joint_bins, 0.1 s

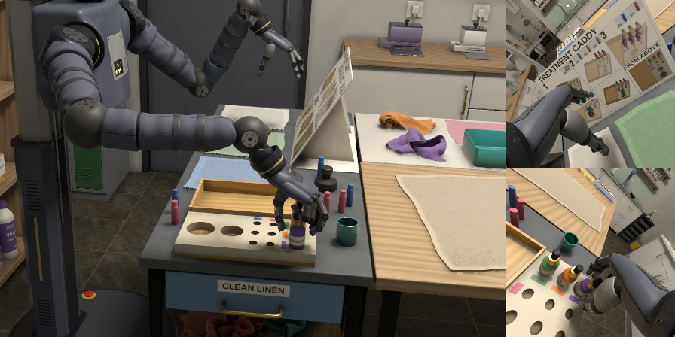R joints 63 63 -63 75 72 -53 10, 634 -471 77, 0 0 -100, 100 1 0, 47, tips 14 15 125, 24 77 125, 6 78 126, -10 41 66, -22 39 59. L joints 40 28 -2 116 32 -115 15, 531 302 200, 0 0 -100, -100 0 0, 96, tips 15 12 123, 21 -106 124, 4 -106 125, -13 -107 122, -28 -104 102. Torso joints 704. Base. Camera 656 -1675 689, -9 92 -38, 99 11 4

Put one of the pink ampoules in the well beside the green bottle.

131 128 132 129 128 122 127 126 128 128 128 128 128 128 128 128 128 128 128 128 128 128 128 128 128 128 128 128 128 128 255 128 128 128 128 128 128 128 128 128 128 128 128 128 128 128 128 128 128 128
